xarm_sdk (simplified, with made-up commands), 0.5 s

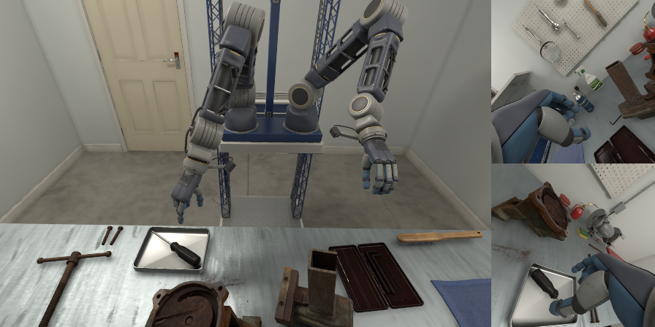R 745 -253 166, 0 0 -100, 85 -53 0, 41, tips 12 3 105, 12 76 106, 5 37 62, -9 34 56. L 757 203 270, 42 -7 -90, -90 -9 -42, 30, tips 13 -18 105, 18 -61 105, 3 -60 105, -10 -61 102. Camera 1237 -97 667, -82 -1 -57, -2 100 0
right.set_servo_cartesian([745.2, -252.8, 165.6, -179.7, 0.0, 58.0])
right.set_gripper_position(434)
right.move_thumb(12.4, 2.6, 104.7)
right.move_index(12.0, 75.7, 105.8)
right.move_middle(5.3, 37.0, 61.9)
right.move_ring(-8.7, 34.0, 55.6)
left.set_servo_cartesian([757.5, 203.1, 270.2, -155.2, -5.9, -86.9])
left.set_gripper_position(315)
left.move_thumb(12.8, -18.0, 104.7)
left.move_index(17.7, -60.6, 105.0)
left.move_middle(3.5, -60.3, 105.0)
left.move_ring(-10.4, -61.4, 102.2)

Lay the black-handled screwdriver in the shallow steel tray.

finish()
